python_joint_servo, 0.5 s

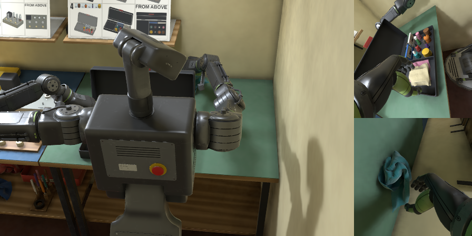R joints 64 6 -42 37 59 -40 -81, 758 -78 875, 67 -16 -73, 24 97 1, 52, tips 15 13 125, 21 81 126, 4 80 126, -13 81 122, -28 82 110. L joints 81 100 -83 140 108 -55 -29, 275 264 961, -1 -1 -100, -45 89 0, 60, tips 15 -9 125, 21 -84 125, 4 -84 125, -13 -85 122, -27 -87 109. Torso joints 401. Base. Camera -871 -226 1953, 77 11 -63, 11 -99 -4
right.servo_j([1.113, 0.098, -0.737, 0.652, 1.025, -0.694, -1.410])
right.gripper.move(0.052)
right.move_thumb(0.015, 0.013, 0.125)
right.move_index(0.021, 0.081, 0.126)
right.move_middle(0.004, 0.080, 0.126)
right.move_ring(-0.013, 0.081, 0.122)
right.move_little(-0.028, 0.082, 0.110)
left.servo_j([1.414, 1.753, -1.443, 2.442, 1.877, -0.951, -0.512])
left.gripper.move(0.060)
left.move_thumb(0.015, -0.009, 0.125)
left.move_index(0.021, -0.084, 0.125)
left.move_middle(0.004, -0.084, 0.125)
left.move_ring(-0.013, -0.085, 0.122)
left.move_little(-0.027, -0.087, 0.109)
torso.move(0.401)
base.move(0.000, 0.000, 0.000)

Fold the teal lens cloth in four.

right.servo_j([1.115, 0.071, -0.721, 0.576, 1.067, -0.665, -1.496])
right.move_thumb(0.015, 0.014, 0.125)
right.move_index(0.020, 0.080, 0.126)
right.move_middle(0.004, 0.081, 0.126)
right.move_ring(-0.013, 0.082, 0.122)
right.move_little(-0.028, 0.083, 0.110)
left.move_index(0.022, -0.084, 0.125)
left.move_middle(0.004, -0.085, 0.125)
left.move_ring(-0.013, -0.086, 0.122)
left.move_little(-0.028, -0.087, 0.109)
